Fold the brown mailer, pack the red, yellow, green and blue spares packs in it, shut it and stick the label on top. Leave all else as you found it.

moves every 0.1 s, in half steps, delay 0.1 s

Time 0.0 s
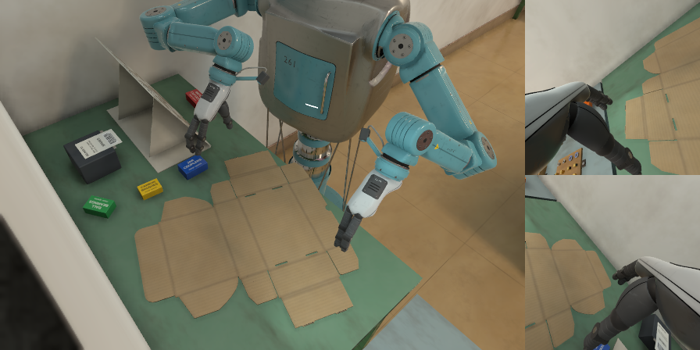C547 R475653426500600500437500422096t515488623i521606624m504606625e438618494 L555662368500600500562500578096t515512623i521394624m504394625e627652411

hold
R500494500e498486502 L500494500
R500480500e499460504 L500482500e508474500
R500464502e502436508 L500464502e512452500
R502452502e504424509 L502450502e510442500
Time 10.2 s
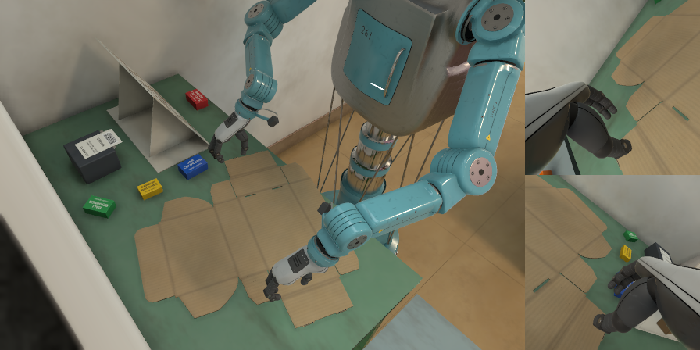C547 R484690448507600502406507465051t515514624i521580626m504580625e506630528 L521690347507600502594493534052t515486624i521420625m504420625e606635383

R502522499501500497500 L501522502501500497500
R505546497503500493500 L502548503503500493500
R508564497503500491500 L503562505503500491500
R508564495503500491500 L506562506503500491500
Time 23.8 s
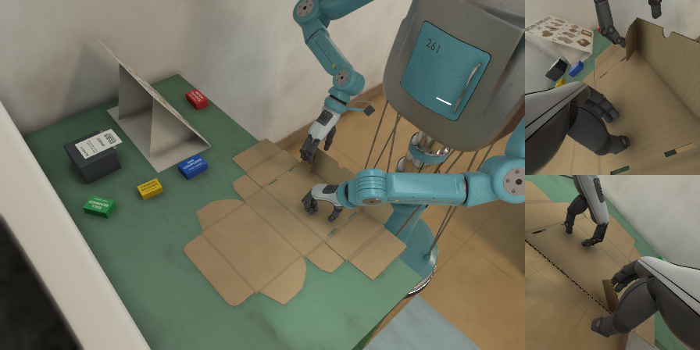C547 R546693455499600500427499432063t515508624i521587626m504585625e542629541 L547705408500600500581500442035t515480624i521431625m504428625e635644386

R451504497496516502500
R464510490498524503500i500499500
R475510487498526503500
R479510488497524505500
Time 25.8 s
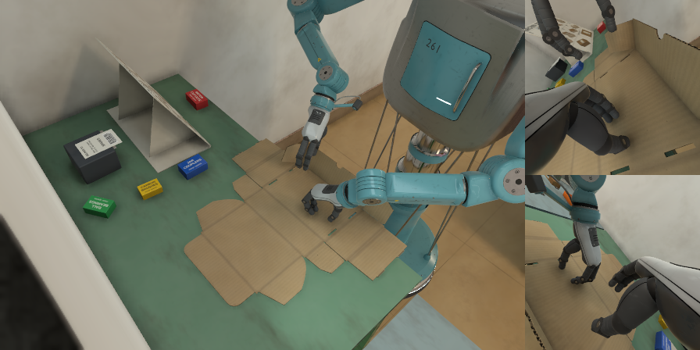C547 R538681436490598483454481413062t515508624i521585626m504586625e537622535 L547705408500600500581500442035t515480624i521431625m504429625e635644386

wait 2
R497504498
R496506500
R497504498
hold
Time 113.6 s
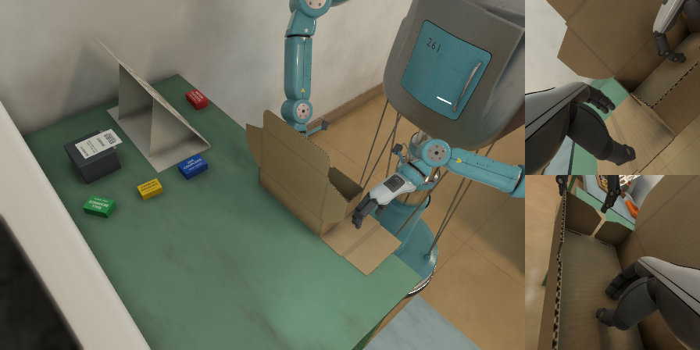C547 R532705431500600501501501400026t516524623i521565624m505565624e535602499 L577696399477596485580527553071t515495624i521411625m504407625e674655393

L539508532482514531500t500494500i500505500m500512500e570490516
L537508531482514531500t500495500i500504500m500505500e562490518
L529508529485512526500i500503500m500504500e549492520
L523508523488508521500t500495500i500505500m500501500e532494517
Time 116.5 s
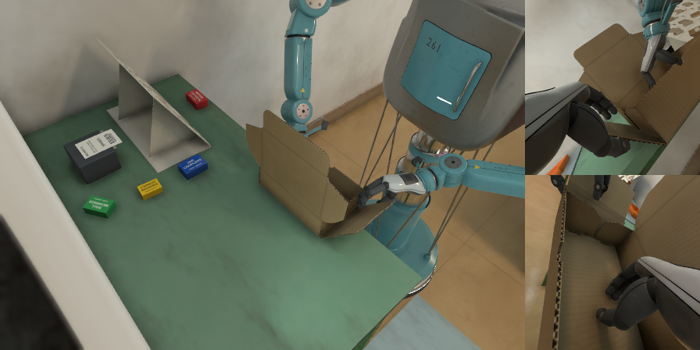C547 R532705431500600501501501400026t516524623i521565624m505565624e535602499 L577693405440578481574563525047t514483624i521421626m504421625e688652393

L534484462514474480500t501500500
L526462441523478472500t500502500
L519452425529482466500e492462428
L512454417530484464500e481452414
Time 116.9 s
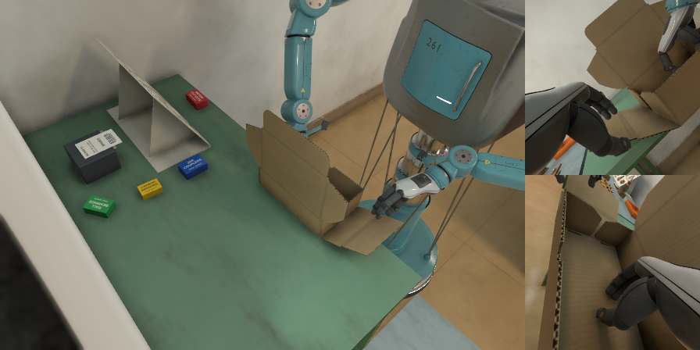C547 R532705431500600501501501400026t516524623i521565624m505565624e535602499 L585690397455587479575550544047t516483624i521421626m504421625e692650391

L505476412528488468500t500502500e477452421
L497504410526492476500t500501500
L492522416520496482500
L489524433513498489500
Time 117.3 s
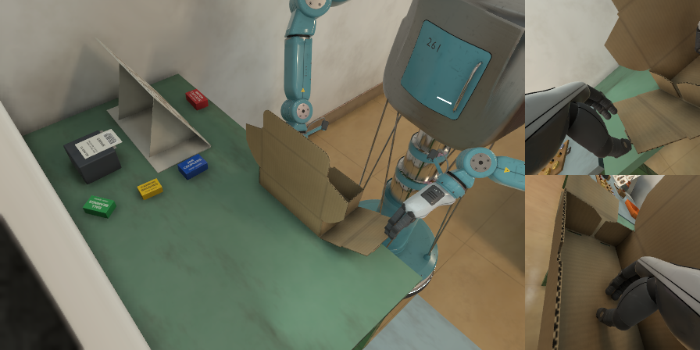C547 R532705431500600501501501400026t516524623i521565624m505565624e535602499 L588685380476597494578522558049t515485624i521421626m504421625e688640375

L489518456509498493500
L493510480
hold
hold
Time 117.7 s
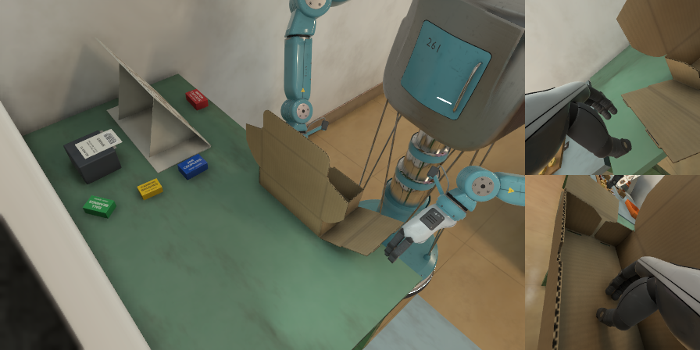C547 R532705431500600501501501400026t516524623i521565624m505565624e535602499 L586688371482598501578514561049t515485624i521421626m504421625e686637371

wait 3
L497504501
hold
hold
L497504498
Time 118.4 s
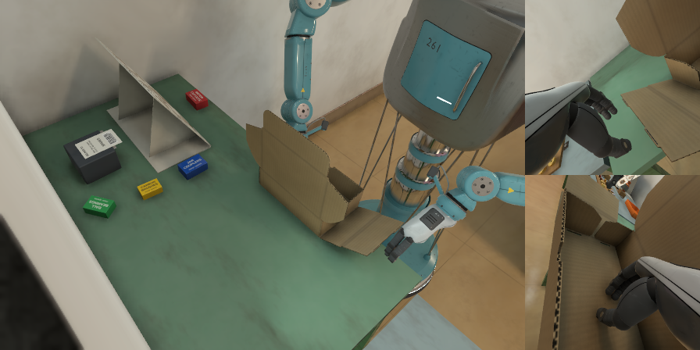C547 R532705431500600501501501400026t516524623i521565624m505565624e535602499 L586688371482598500578514561049t515485624i521421626m504421625e686637371

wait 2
L481516509501504494500
L464526525502508492500
L452506539500518500500
L449478547497530510500
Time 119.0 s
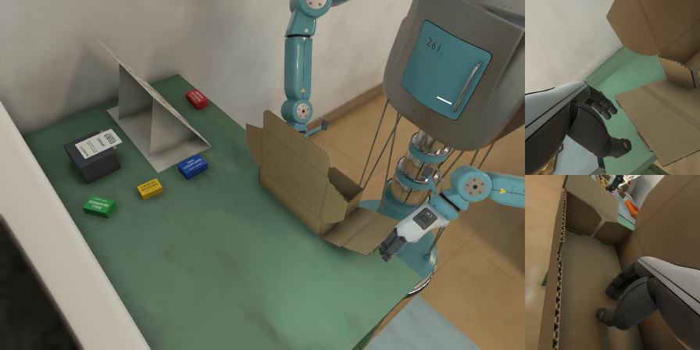C547 R532705431500600501501501400026t516524623i521565624m505565624e535602499 L583691374485599502580511558049t515485624i521421626m504421625e682640372

L450466554494538515500
L447470555490540513500i502498500
L453472540486538512500i502499500
L460480532484536511500
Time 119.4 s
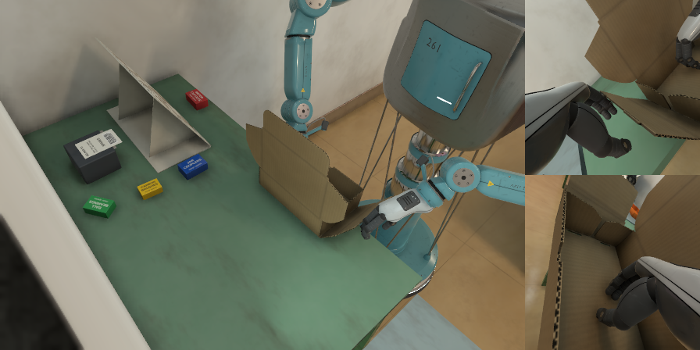C547 R532705431500600501501501400026t516524623i521565624m505565624e535602499 L573685384477597501590521537049t515485624i520421625m504421625e677640372

L464490530482536510500e478490487
L463494527481536509500
L465498524479536508500
L468502523479534508500
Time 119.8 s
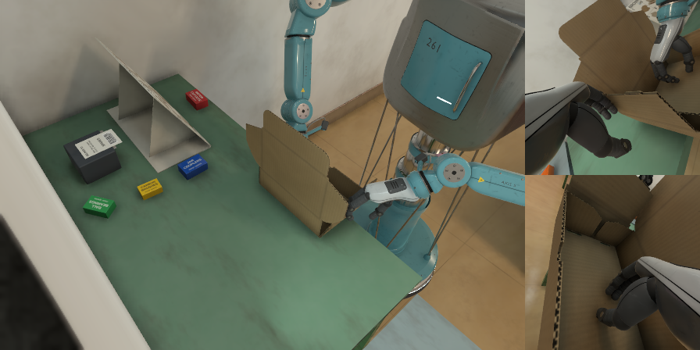C547 R532705431500600501501501400026t516524623i521565624m505565624e535602499 L566681391468595495594532509049t515485624i522421625m504421625e672639370

L470508519477534507500
L471512518475534506500
L472512516474532505500
L473512519475532504500i500499500
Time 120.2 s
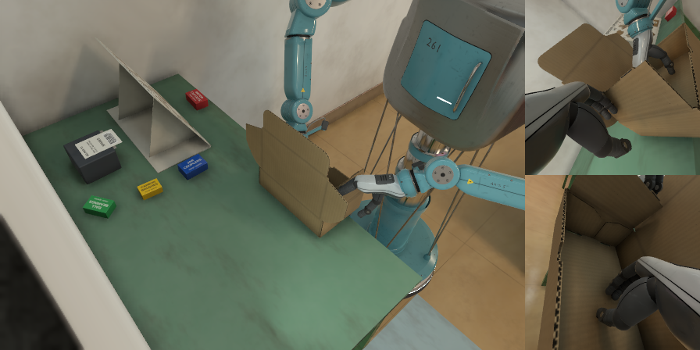C547 R532705431500600501501501400026t516524623i521565624m505565624e535602499 L559682395461591487591536480049t515485624i522421625m504421625e666637368

L473516519473532503500
L473518519474532501500i500497500
L474520517472530500500
L473522514472530497500i501495501
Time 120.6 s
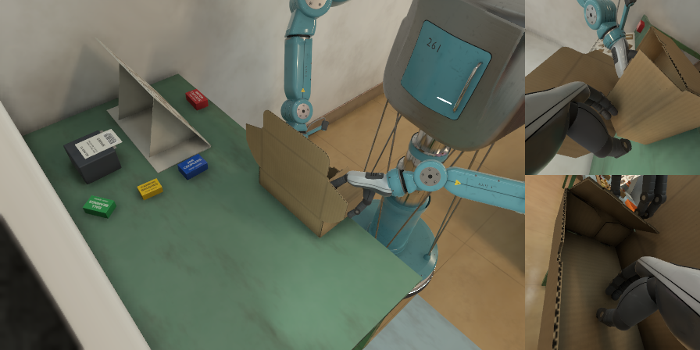C547 R532705431500600501501501400026t516524623i521565624m505565624e535602499 L554684398454586479582532453048t515485624i521424625m504421625e659634366

L473530510476530493500i501495501
L475536504480528491500
L482542499484522488500i501497500
L489542496488514486500
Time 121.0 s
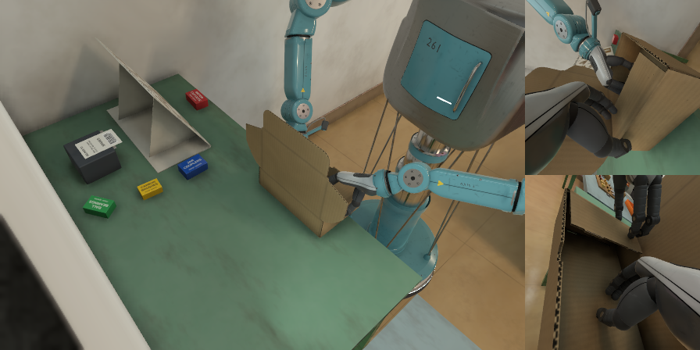C547 R532705431500600501501501400026t516524623i521565624m505565624e535602499 L549689401451583474570520431050t515485624i521420626m504421625e649629365

L494530494493506489500i501500500
Li500501500
Li500502500
Li500503500
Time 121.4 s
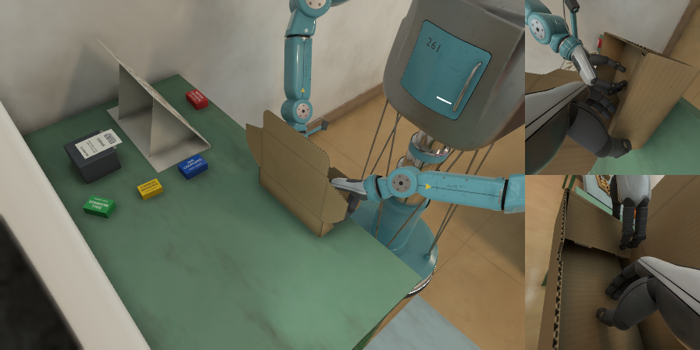C547 R532705431500600501501501400026t516524623i521565624m505565624e535602499 L548694401455585472566511426051t515485624i521418626m504421625e643626365

hold
L498510496496498495500t500495500i500499500m500505500
L499518495491500488500
L501522491485500482500m500505500
L502522489482500483500t500496500m500499500
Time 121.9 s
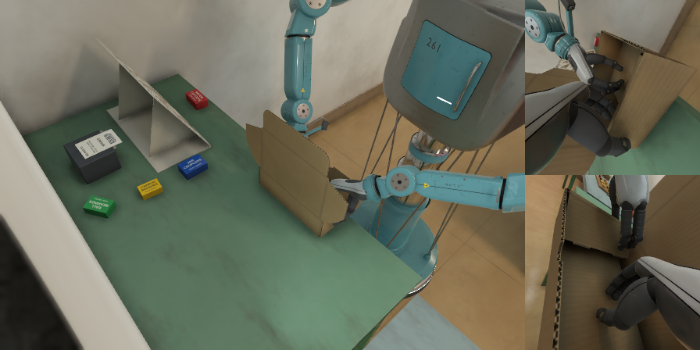C547 R532705431500600501501501400026t516524623i521565624m505565624e535602499 L549696400458585469567506426046t515482624i521417625m504424625e641625365

L505522487484500484500t500496500m500499500
L508522486486500485500e476486505
L505516487488500488500t500497500
Lt500497500m500501500
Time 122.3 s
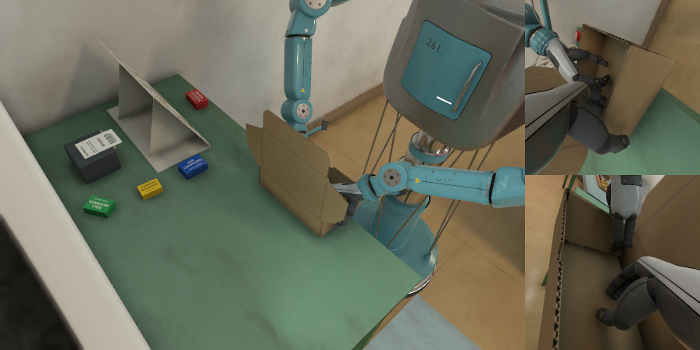C547 R532705431500600501501501400026t516524623i521565624m505565624e535602499 L551700398468585459566490426043t516478624i521417625m504423625e636623366

Lt500497500m500500501
Lt499497500m500500501
Lt499497500m500501500
Lt500497500m500501499
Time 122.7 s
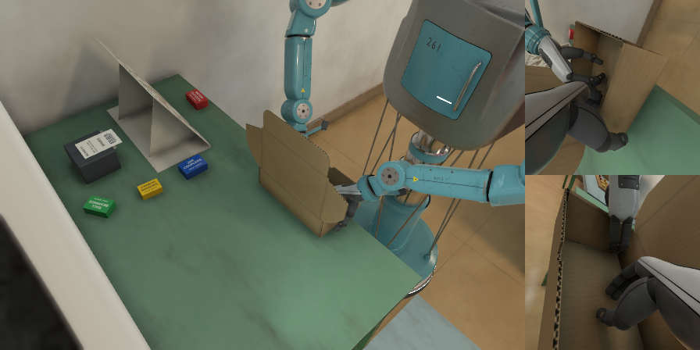C547 R532705431500600501501501400026t516524623i521565624m505565624e535602499 L551700397469585457566486426040t515474624i521417625m504422626e635622366

Lt500497500
Lt500497500
Lt500497500m501500500
Lt500497500m501500500
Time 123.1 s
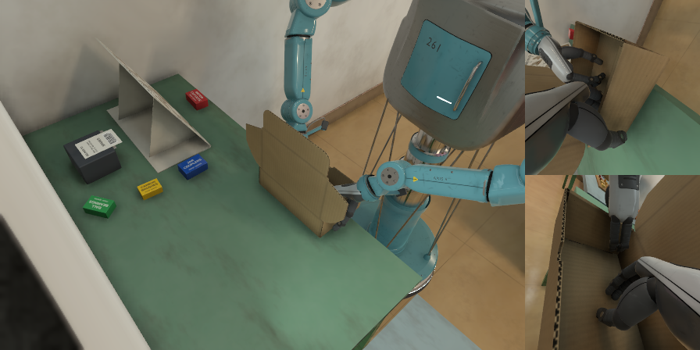C547 R532705431500600501501501400026t516524623i521565624m505565624e535602499 L551700397469585457566486426036t515470624i521416625m504422625e635622366

Lm500500501
Lt500498500m499500500
Lt500498500
Lt500497500
hold
Lt500497500m501500500
hold
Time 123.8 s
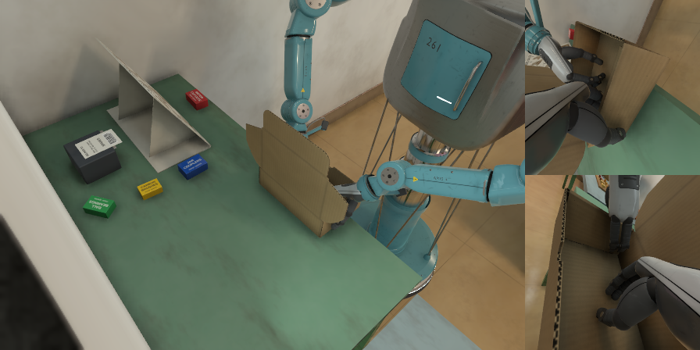C547 R532705431500600501501501400026t516524623i521565624m505565624e535602499 L551700397469585457566486426032t516465624i521416625m504421625e635622366

Lt500497500
Lt499497500
hold
Lt500497499i500503500m500502500
Lt502487494i500511499m500506499
Lt503477489i499518498m500509498
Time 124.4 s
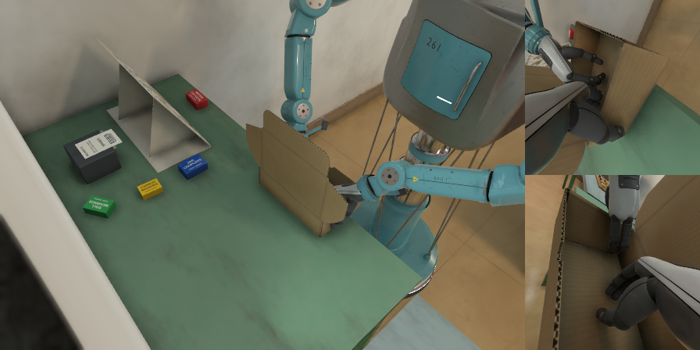C547 R532705431500600501501501400026t516524623i521565624m505565624e535602499 L551700397469585457566486426028t515462624i521417625m504421625e635622366

Lt503475487i499518497m500510497
Lt502483493i500512499m500506499
Lt502482492m500506499
Lt502479491i500513498m500507499
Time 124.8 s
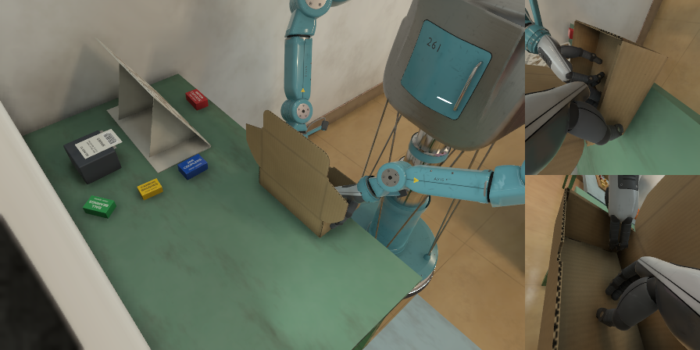C547 R532705431500600501501501400026t516524623i521565624m505565624e535602499 L551701396470585457566486426020t516459623i521422625m504425625e635622366

Lt503476488i500515497m500507498
hold
Lt503475488i499516497m500508498
hold
hold
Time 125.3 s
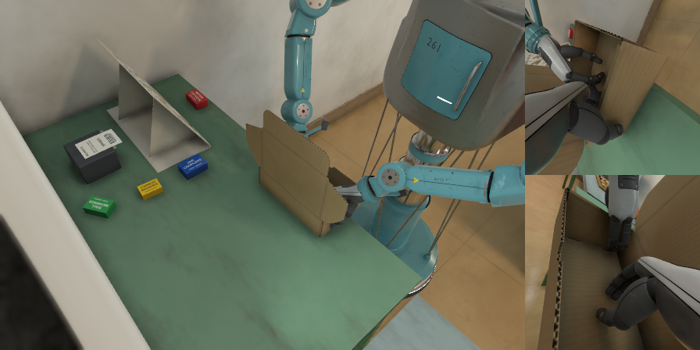C547 R532705431500600501501501400026t516524623i521565624m505565624e535602499 L552701396470585457566486426019t516458623i521423625m504426624e635622366

hold
hold
Lt503477489i500511498
hold
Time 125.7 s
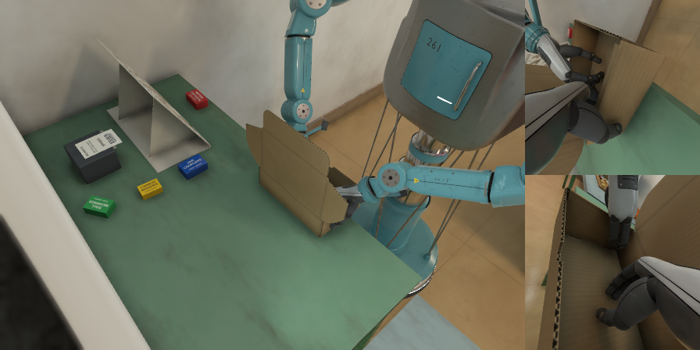C547 R532705431500600501501501400026t516524623i521565624m505565624e535602499 L552701396470585456566486427013t515456622i520427625m504429624e635622366

hold
hold
hold
Lt503479490
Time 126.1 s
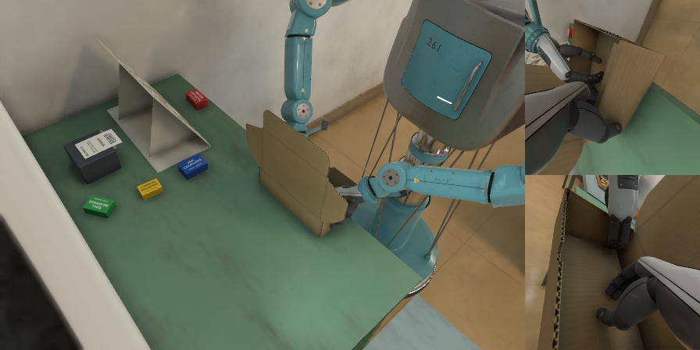C547 R532705431500600501501501400026t516524623i521565624m505565624e535602499 L552701396470585456566486427012t515455622i521427625m504429624e635622366

hold
hold
hold
hold
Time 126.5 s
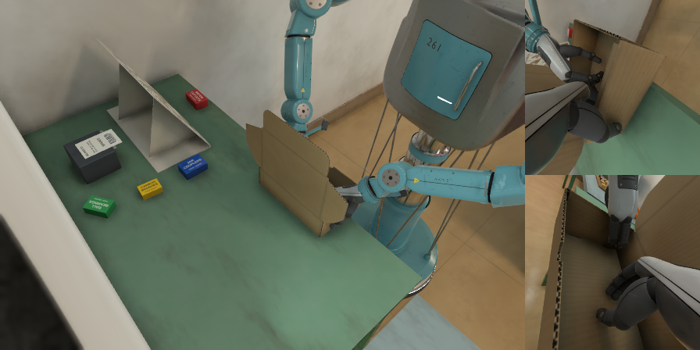C547 R532705431500600501501501400026t516524623i521565624m505565624e535602499 L552701396470585456567486427012t515455622i521428625m504429624e635622366

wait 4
Lt503480490
hold
hold
Lt503477489i500512497m500507498
hold
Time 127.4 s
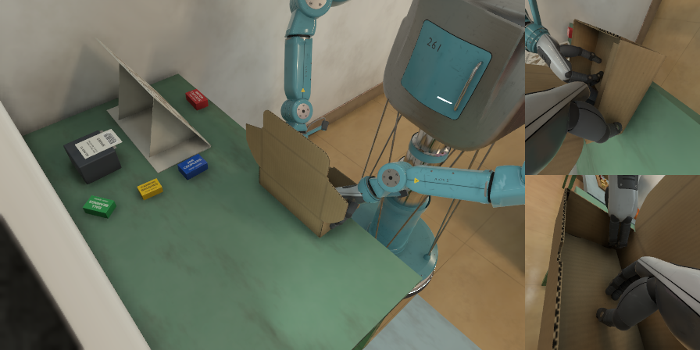C547 R532705431500600501501501400026t516524623i521565624m505565624e535602499 L552701396470585456567486427011t515455622i521428625m504429624e635622366

hold
hold
hold
hold
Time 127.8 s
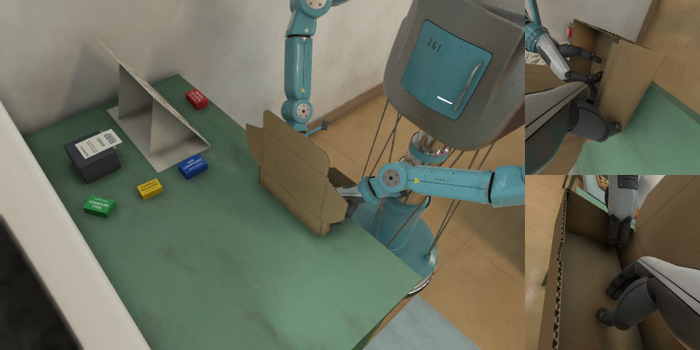C547 R532705431500600501501501400026t516524623i521565624m505565624e535602499 L552701396470585456567486427007t515454622i521432624m504432623e635622366

Li499507498
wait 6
L490500508502500504500
L493500508505500508500i500507498
L493500508507502511500t503479490
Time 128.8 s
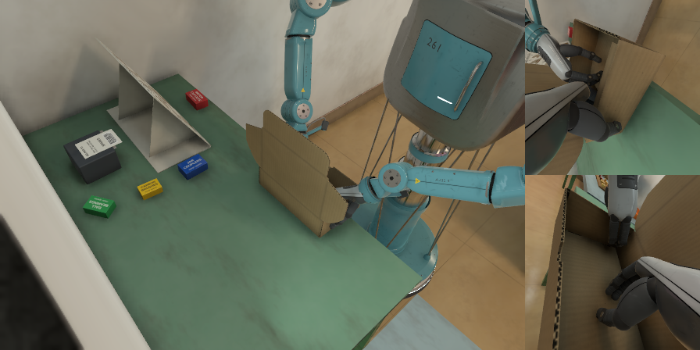C547 R532705431500600501501501400026t516524623i521565624m505565624e535602499 L552701396469585456567487427006t515453622i520432624m504433623e636622366

L493500508507502511500
L493500508508502510500
L493500508507502509500
L492498505506500510500
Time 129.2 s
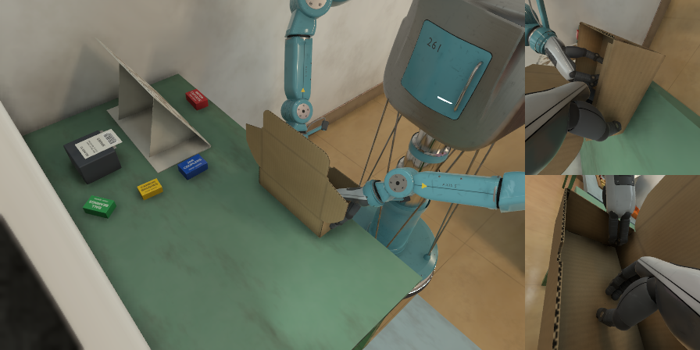C547 R532705431500600501501501400026t516524623i521565624m505565624e535602499 L552701395463584460567494426006t515453622i520433624m504432623e640625365

L492498505507500511500
L493498508507502511500t503478489i500509498m500506498
L493498508507502511500
L492498505507502511500i500508498
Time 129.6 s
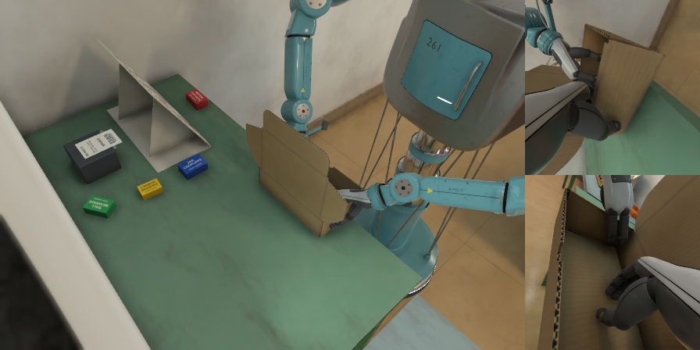C547 R532705431500600501501501400026t516524623i521565624m505565624e535602499 L553701395458583463568502426004t515452622i521434624m504432623e644627365

L492498505507500511500m501507498
L492498505507500511500t504478489
L494498506507500511500
L494498506506502510500
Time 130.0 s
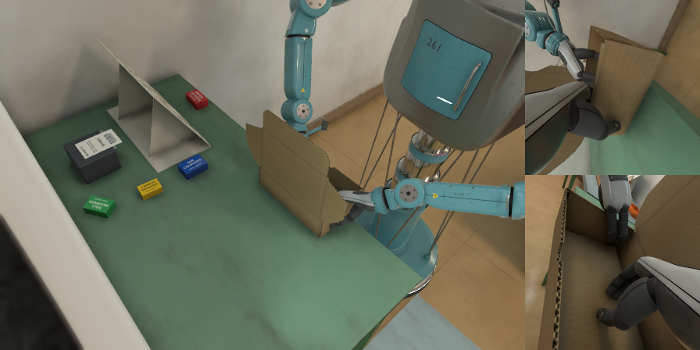C547 R532705431500600501501501400026t516524623i521565624m505565624e535602499 L553701395452581467567510427004t515452622i521434624m505432624e648631366

L492496505506502510500
L494496503507500511500
L495496504507500511500
hold
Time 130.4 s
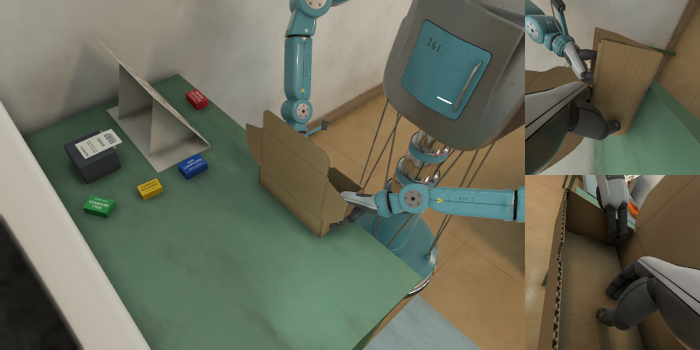C547 R532705431500600501501501400026t516524623i521565624m505565624e535602499 L553701395447579469567516427004t515452622i521433624m505431625e652634367

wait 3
Lt505479490m499509496
hold
hold
L492498505491502504500t505484493i499506499m500508497
L492500505480500502500t505487494i499504499m500507497
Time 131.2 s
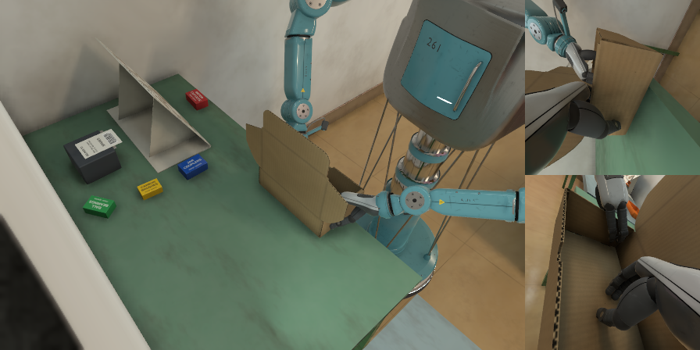C547 R532705431500600501501501400026t516524623i521565624m505565624e535602499 L553701395446578469566517427004t515451622i521433624m504431625e654635368

L492504505476498502500t504489495i500503499
L491508504475500499500t504490496i500502499m500506498
L494514503478500498500t503491496i500501499m500505498
L494520503480500498500t503492497i500501500
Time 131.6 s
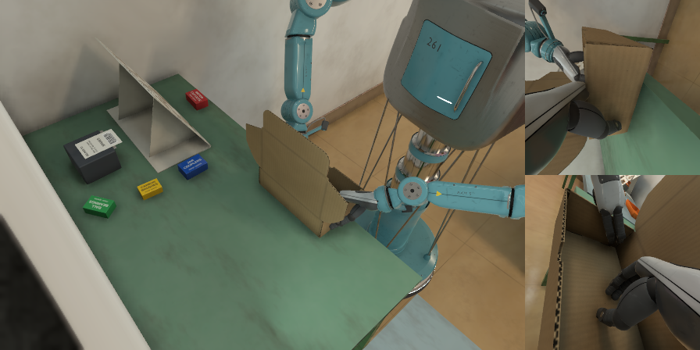C547 R532705431499600501501501400026t516524623i520565624m505565624e535602499 L553701395446572456566505425005t516452623i521432624m504432624e654638371

L495528504483500497500i500501500m500504498
L496536502485500498500t501488495m501501500
L500534500489500498500
L500532500t502487495
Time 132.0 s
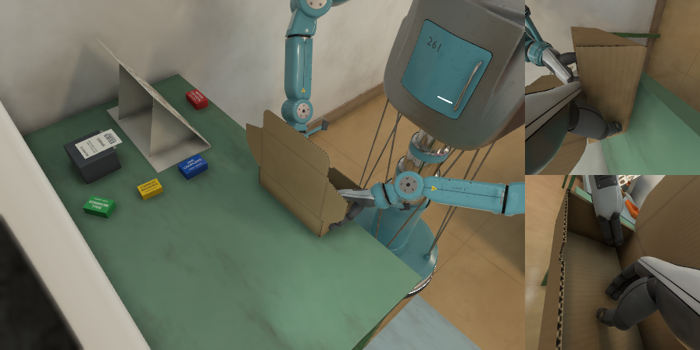C547 R532705431499600500501500400025t516525623i520565624m505565624e535602499 L552702396447569451567498426006t514455624i521433624m504433624e652639372

hold
hold
hold
R503506502 L499520497t505480491i500505499m500503499
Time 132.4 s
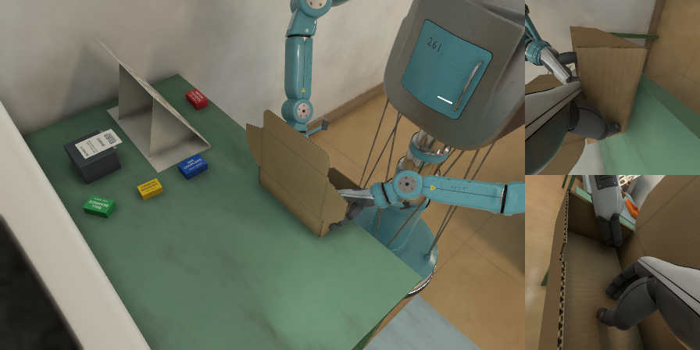C547 R533705431499600500501500400025t516525623i520565624m505565624e535602499 L552702396449570451567497426007t513455623i521433624m505433624e651638372

R503482502 L499512497t506474487i500509497m500505498
R499452497496502500500 L497504498t506474487i500509497
R493430496495506501500t499494502i501505502m500503502 L498498496t505475488i499511497m500507498
R481424489493512500500 L490498489m500508498
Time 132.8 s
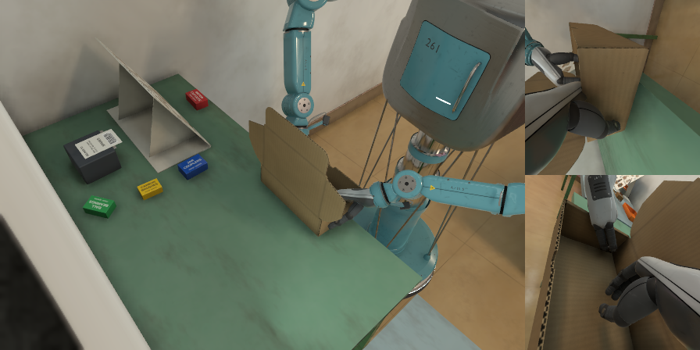C547 R533699432499600499500499400018t516532623i521564624m505565624e533597500 L552702396449570450567496426004t514451622i521432624m505432624e651638371

R470424484491520499500m500503501 L480500483i499512497
R465424489487526502500i500501500 L467502473496502502500
R470440496487524502500e495454520 L468502472
R484470500493514500500 L481502482
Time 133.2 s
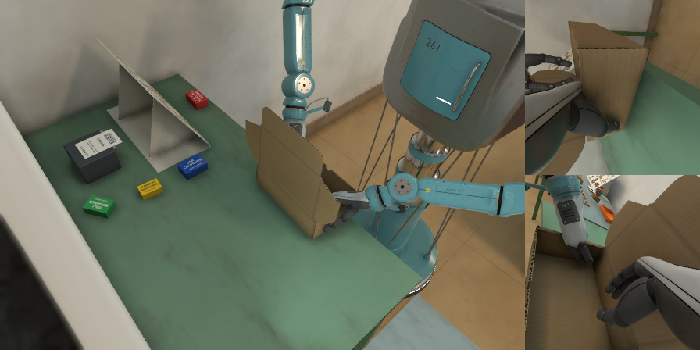C547 R527683429497600491485491401029t515525625i521569626m505569626e532584503 L547701392447569450566496425004t513451623i521432624m505431625e649637372

hold
hold
R500500500 L500500500500500500500
hold
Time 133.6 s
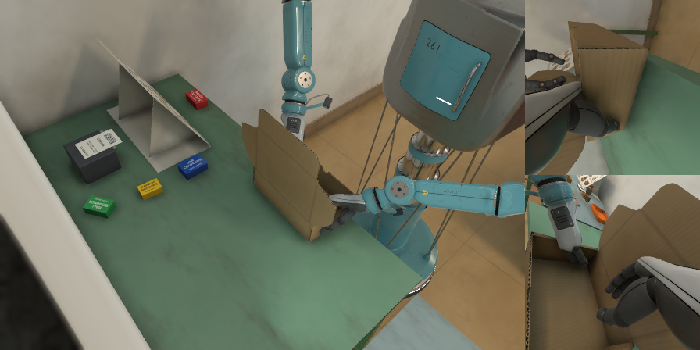C547 R525681429497599490482489402029t515525625i521569626m505569626e531581504 L546701391447569450566496425004t513451623i521432624m505431625e647636371

hold
hold
hold
R486482524489520503500 L479500481497500505500t504478489
R474466545478538506500e479508587 L460498462494500506500t503485493i500507498m500506498
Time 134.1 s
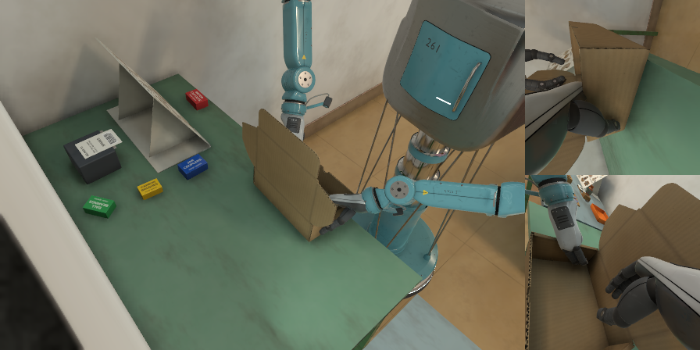C547 R525680429497599490482489402029t515525625i521569626m505569626e531581504 L546701391448569450566496425004t513451623i521432624m505431625e647636371

R476468549476538505500e480522597 L459498464495502504500t504483492i500508498m500507498
R487482539484526504500e489530575 L473500479t503484493i500507498m500506498
R496492519492514502500e495520539 L487502487
Re498510515 Lt503481491i499509498m499507498
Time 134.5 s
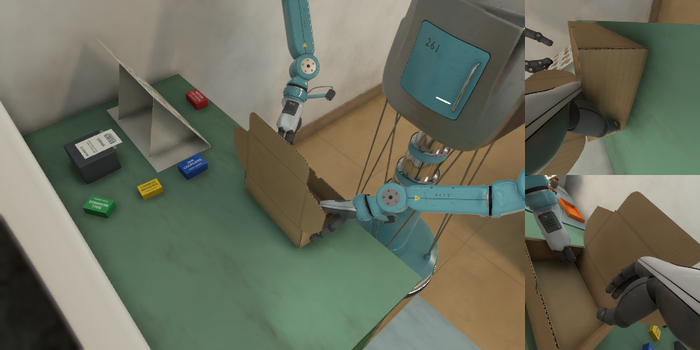C547 R521674437490597477460475412029t515525625i521569626m505569626e528583521 L539701385446567450565496424005t514451623i522432624m505431625e641633371

Lt503484493i499507498m499506498
Lt503483492i499508498
Lt504480490i499510497m500508497
Lt502490496i500505499m500504499
